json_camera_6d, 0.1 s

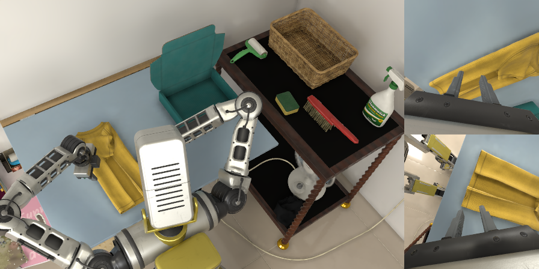R -170 159 1566, -26 64 72, -91 -41 3, 36. L -377 131 1548, 11 45 89, 6 -89 44, 38. Base. Camera 1460, 7 -56 -82
{"right": {"position": [-0.170, 0.159, 1.566], "rotation": [-0.314, 0.654, -0.688, -0.912, -0.409, 0.027], "gripper": 0.036}, "left": {"position": [-0.377, 0.131, 1.548], "rotation": [-0.993, -0.002, 0.119, 0.055, -0.895, 0.443], "gripper": 0.038}, "base": [0.000, 0.000, 0.000]}

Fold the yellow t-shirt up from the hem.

{"right": {"position": [-0.169, 0.160, 1.568], "rotation": [-0.450, 0.575, -0.683, -0.844, -0.524, 0.115], "gripper": 0.036}, "left": {"position": [-0.363, 0.155, 1.539], "rotation": [-0.986, 0.146, 0.076, -0.098, -0.893, 0.439], "gripper": 0.038}, "base": [0.000, 0.000, 0.000]}
